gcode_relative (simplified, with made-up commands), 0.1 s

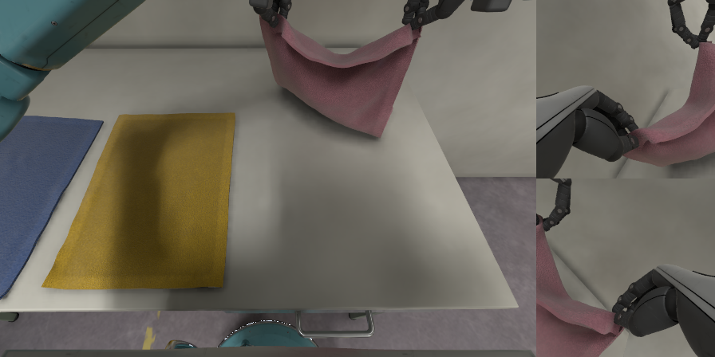R 585 -225 1066, 38 8 -92, 90 19 39, 0, tips 16 44 123, 24 54 125, 4 54 124. L 612 -11 1060, 34 -19 -92, -80 46 -39, 0, tips 16 -41 123, 25 -55 125, 5 -57 126. Base. Head 0 57. Camera 178 0 1253, 54 0 -84, 0 -100 0

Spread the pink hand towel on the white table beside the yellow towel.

T1 G91 G1 X6.8 Y0.5 Z7.6 A0.2 B-1.4 C0.4 S0.0
T2 G91 G1 X1.0 Y1.1 Z9.1 A-0.7 B-1.3 C2.1 S0.0
